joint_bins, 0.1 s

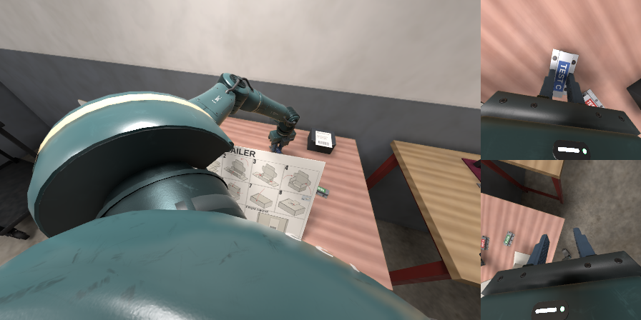R joints 112 35 -104 117 -93 85 101, 438 -127 323, 31 -12 -94, -35 -94 0, 48. L joints 78 47 -115 55 -87 57 87, 538 463 52, 4 15 -99, 96 -27 0, 23. Torso joints 490. Base. Head 58 48. Camera 71 67 616, 35 57 -74, 85 -53 0

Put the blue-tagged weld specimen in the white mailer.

128 128 128 128 128 128 128 111 132 130 128 132 127 131 129 0 128 128 128 128 128 128
